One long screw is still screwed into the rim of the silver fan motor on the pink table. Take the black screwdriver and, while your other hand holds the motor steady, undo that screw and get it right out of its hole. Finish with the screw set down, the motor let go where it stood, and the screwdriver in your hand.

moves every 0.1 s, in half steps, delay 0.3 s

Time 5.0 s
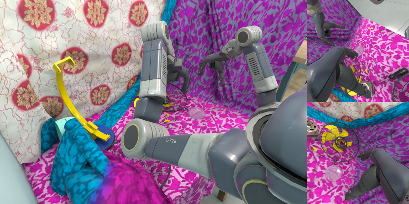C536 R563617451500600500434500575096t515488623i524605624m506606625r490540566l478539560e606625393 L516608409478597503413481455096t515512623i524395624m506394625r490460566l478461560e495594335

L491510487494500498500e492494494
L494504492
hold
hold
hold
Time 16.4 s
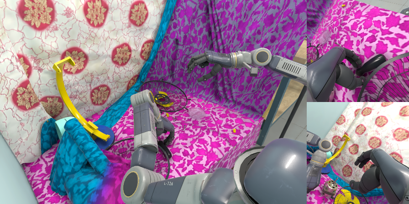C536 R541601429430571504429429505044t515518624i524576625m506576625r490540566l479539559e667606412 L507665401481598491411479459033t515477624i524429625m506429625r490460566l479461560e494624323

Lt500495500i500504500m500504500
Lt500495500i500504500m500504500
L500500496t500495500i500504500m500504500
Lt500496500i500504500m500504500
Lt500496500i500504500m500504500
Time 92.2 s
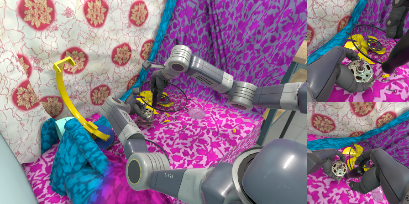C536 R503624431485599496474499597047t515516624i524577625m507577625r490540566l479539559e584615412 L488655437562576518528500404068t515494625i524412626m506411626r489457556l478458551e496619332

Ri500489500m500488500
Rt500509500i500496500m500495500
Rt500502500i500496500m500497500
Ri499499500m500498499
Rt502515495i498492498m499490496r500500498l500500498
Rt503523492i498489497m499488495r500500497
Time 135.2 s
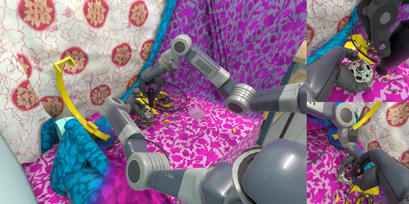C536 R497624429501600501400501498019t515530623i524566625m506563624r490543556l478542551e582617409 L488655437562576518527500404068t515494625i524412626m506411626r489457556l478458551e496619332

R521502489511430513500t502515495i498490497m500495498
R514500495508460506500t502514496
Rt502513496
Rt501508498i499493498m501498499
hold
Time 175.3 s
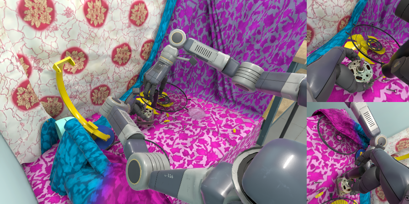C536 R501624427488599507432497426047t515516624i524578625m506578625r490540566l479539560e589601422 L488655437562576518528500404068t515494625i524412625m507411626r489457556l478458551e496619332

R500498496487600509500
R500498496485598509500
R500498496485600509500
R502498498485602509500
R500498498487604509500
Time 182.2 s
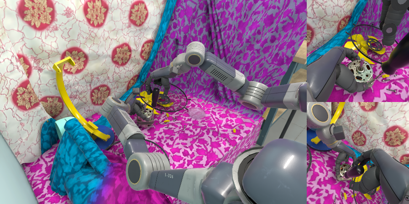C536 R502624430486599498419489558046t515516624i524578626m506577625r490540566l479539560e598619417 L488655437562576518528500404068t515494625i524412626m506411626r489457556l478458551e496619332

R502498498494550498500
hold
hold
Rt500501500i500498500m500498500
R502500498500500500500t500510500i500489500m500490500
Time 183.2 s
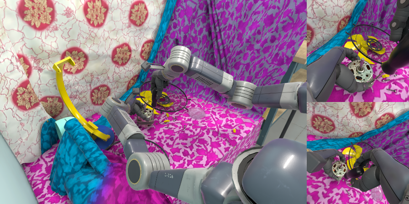C536 R502624430485599499475497597027t515525624i524567626m506568626r490540566l479539560e584614412 L488655437562576518527500404068t515494625i523412625m506411626r489457556l478458551e496619332

Rt503521493i498489497m500491496r500500497l501500497
Rt502515496i499492498m500494498
Rt502515496i498491498m500494498r500500497l501501497
Rt501514496r500500497l501500497
Rt501513496m500495498
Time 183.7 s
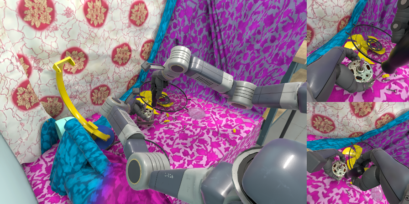C536 R502624430485599499475498597020t515529623i524565625m506563624r490540564l479539558e584614412 L488655437562576518527500404068t515494625i523412625m506411626r489457556l478458551e496619332

Rt501511497i499492498m500496498r500500497l500500498
Rt501509498i499493499m500497499r500500497l500500498
R492496498502480494500l500500498
R480496497507452484500t501509498i499494498r499501498l500501498
R478498497509426482500t501508498i499495498m500498499
R480498497507404484500e525488523
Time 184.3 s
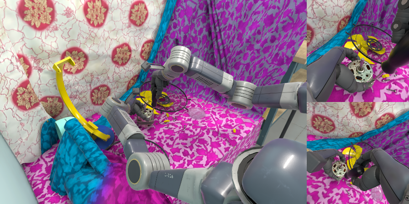C536 R502624430485599499475497597020t515528624i524565625m506563624r491540559l479539554e584614412 L488655437562576518527500404068t515494625i523412625m506411626r489457556l478458551e496619332

R486498497505392488500t501509498i499494499r500501499l500501499e531488526
R494500498502390494500t501512497i499493498m500496499
R500500500500392500500t501514496i499492498m500495498r500501499l500501499
R504500502498394504500t501513496r500502499
R510500505498396506500t501514496i499491498m500494498
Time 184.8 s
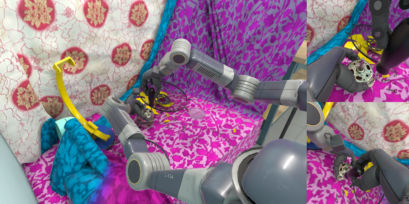C536 R497623430500600500416500554021t515528624i524565625m506563624r490541557l479541552e588611417 L488655437562576518528500404068t515494625i523412625m506411626r489457556l478458551e496619332

R514500507495398510500
R516500509495406516500t500513497
R518500509497420518500
R516502507497444514500t500512497i499492498m499496499 Lt502457491
R508500502500474506500t500511497i499493498m499497499
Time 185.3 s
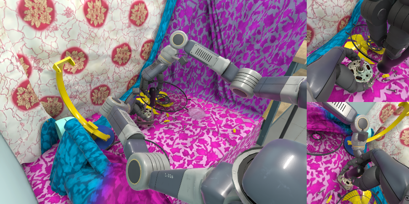C536 R498623431497600498410496458020t515528624i524564625m507562624r490543556l478542551e586604419 L488655437562576518528500404068t515494625i523412625m506411626r489457556l478458551e496619332

Rt501509498i499494498
Rt501507498i499495498m500498499
R502500498500500500500t501507499i499495499
hold
Rt501509498
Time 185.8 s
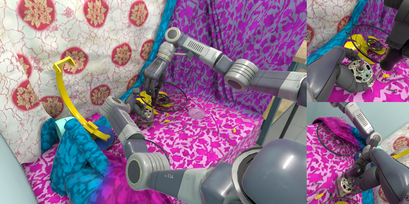C536 R501623433489599492436487424020t514528624i524564625m506562625r490543556l478542551e581596418 L488655437562576518528500404068t515494625i523412625m506411626r489457556l478458551e496619332

Rt501505499i499497499m500499500
Rt500501500i500500499m500499500
Rt500498500i500501500m500501500
Rt500497500i500503500m500503500
Rt500496500i500504500m500504500
Rt500493500i500508500m500509500r500499502l500499501
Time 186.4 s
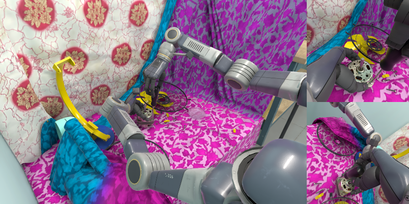C536 R501623433489599492436487424022t514527624i524565625m506563625r490543556l478542551e580596418 L488655437562576518528500404068t515494625i523412625m506411626r489457556l478458551e496619332

Rt501491500i500510500m500512500r500500504l500499504
Rr500499504l500499503
Rm500506500r500498507l501499505
Rr500498505l500500503
Rr500499505l500500503
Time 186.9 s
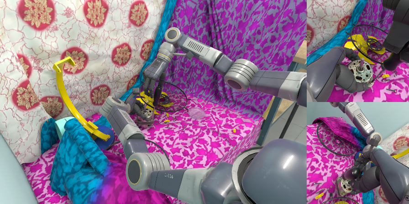C536 R500624433490599492436487424041t515518624i524575626m506573625r490542559l478541553e580596418 L488655437562576518528500404068t515494625i523412625m506411626r489457556l478458551e496619332

Rm500501500l500500502
hold
hold
Rl500500501
hold
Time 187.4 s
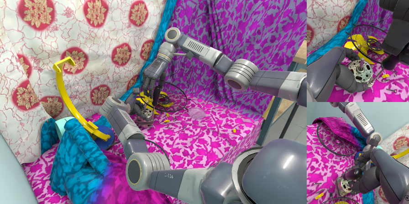C536 R500624433489599492436487424047t515516624i524577626m506577625r490540565l478540558e580596418 L488655437562576518528500404068t515494625i523412625m506411626r489457556l478458551e496619332

R504498498500512498500
R506498498496538498500l501499501
R506500500492566496500e555564513
R504500500490588493500
R502498498488598493500
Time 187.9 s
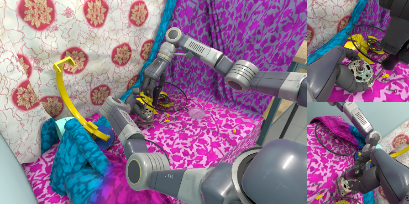C536 R501623433490599493430488429047t515515624i524577626m506578625r490540566l478540559e581597418 L488655437562576518528500404068t515494625i523412625m506411626r489457556l478458551e496619332

R502496496488602493500
R500496496488604493500
R500498496486604493500
R500498496486604493500
R500498498486606491500
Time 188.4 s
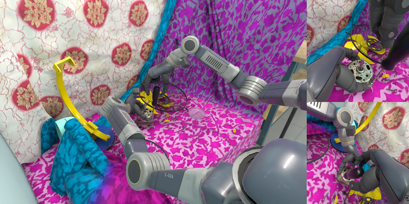C536 R501624433490599492401491509047t515515624i524577626m506578625r490540566l479539560e596614419 L488655437562576518528500404068t515494625i523412625m506411626r489457556l478458551e496619332

R500498498488604491500e443472485
R500498498490590491500
R502498498492568494500
R502498498496536496500
hold
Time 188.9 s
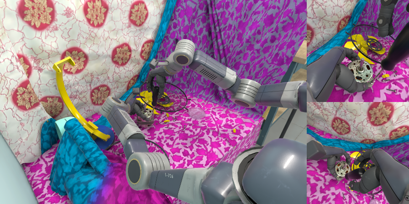C536 R501624433488599491453502588047t515515624i524577626m506578625r490540566l479539560e589615415 L488655437562576518528500404068t515494625i523412625m506411626r489457556l478458551e496618332

hold
hold
R506500498498500504500
R512500499498500508500
R510500501500500506500
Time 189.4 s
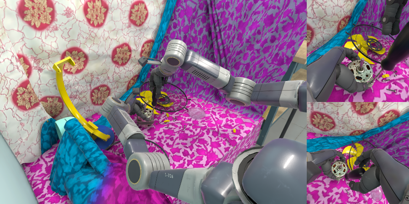C536 R501623433488599492475505597047t515515624i524577626m506578625r490540566l479539560e582611413 L488655437562576518528500404068t515494625i523412625m506411626r489457556l478458551e496618332

hold
hold
hold
Rt500509500i500491500m500492500
Rt500512500i500488500m500489500
Rt500512500i500488500m500489500
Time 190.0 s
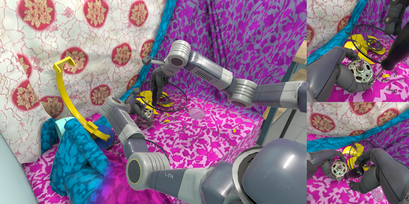C536 R503624433485598491475505597047t515515624i524577626m506578625r490540566l479539560e584613413 L488655437562576518528500404068t515494625i523412625m506411626r489457556l478458551e496618332

Rt500504500m500496500
Rt500503500m500496500
Rt501511497i499493498m500496498r500500499l500500499
Rt502524492i498488496m500490496r500500497l500500497
Rt503528489i497485494m500489495
Rt503523492i497486496m500491497r500500497
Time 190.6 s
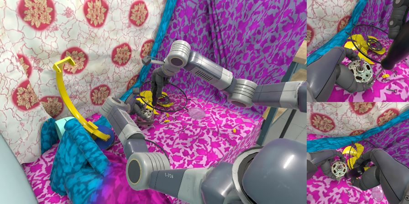C536 R503624433485598491474505597025t515526625i524565626m506567625r490540566l479539560e584613413 L488655437562576518528500404068t515494625i523412625m506411626r489457556l478458551e496618332

R502498498t502516495i498488496m500493498r500500497l501501497
Rt502512497i498489497m500494499
Rt502511497i499490498m500495499r500500497
Rt502510498i499492498m500497499r500500497l500500498
R494498494504484496500t501508498i499493498m500498499l500500498
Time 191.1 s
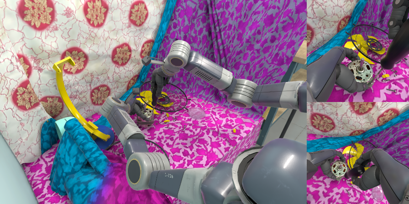C536 R502624433485598491474505597020t515530624i524565626m506564624r490540562l479539556e584613413 L488655437562576518528500404068t515494625i523412625m506411626r489457556l478458551e496619332

R483498487513458491500t501507498i499494498m500499499r500501497l500500498
R477496485517432487500t501506499m500500501l500501499
R479498485517408487500t501507498m500500501r499501499l500501499e521490519
R485500487513394491500t501511497i498493498m500498499r499502499e527490523
R490500491506390494500t501513497i498492498m500496498l500501499
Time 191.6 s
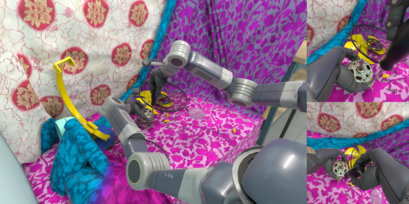C536 R501623432489599493460502592021t515528624i524564625m506563624r491540558l479540553e584613413 L488655437562576518528500404068t515494625i523412625m506411626r489457556l478458551e496618332

R498500496504392498500t501513497i498491498
R504500498504394502500t501515496i499490497m500495498
R508500496504394504500
R516500493508392508500t501514496
R521500489509398513500t502513497i498491498m500496499
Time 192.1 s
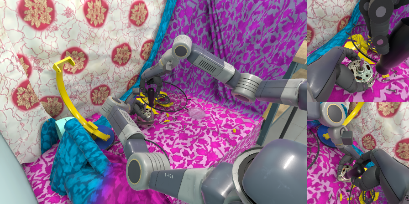C536 R497623430501600500402501519021t515528624i524565626m506564624r490543556l478542551e590610418 L488655437562576518528500404068t515494625i523412625m506411626r489457556l478458551e496619332

R521500489511416513500
R516502493509442511500t502512497
R510500497506472506500t501509498i499492498m500497499r500501499
Rt500506499i499494499m500499500
Rt500505499r500500501
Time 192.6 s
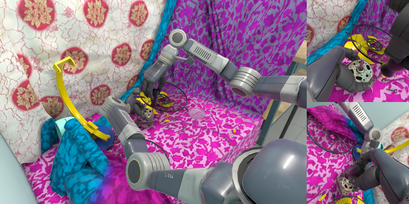C536 R501623428490599504427496432021t515528624i524565626m506564625r490543556l478542551e586604419 L488655437562576518528500404068t515494625i523412625m506411626r489457556l478458551e496619332

Rl500499501
Rt500503499i500497499m500500499r500500501l500500501
Rt500501500i500500499m500500499r500500499l500501500
Rt500499500i500502500m500501500l500501499
Rt500498500i500503500m500503500
Rt500497500i500504500m500504501
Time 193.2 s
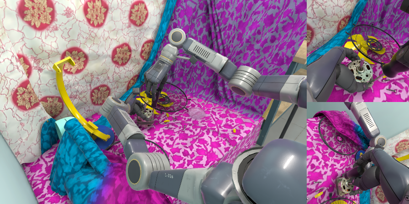C536 R502623428487599505436496423022t515527624i524564626m506564625r490543557l478541552e586603419 L488655437562576518528500404068t515494625i523412625m506411626r489457556l478458551e496619332

Rt500493500i500508500m500508501r500500502l501499502
Rt500491500i500511499m500511500r500499504
Rm500509500l501498506
Ri499505500r500498506l500499503
Ri499501500r500500504l501498504
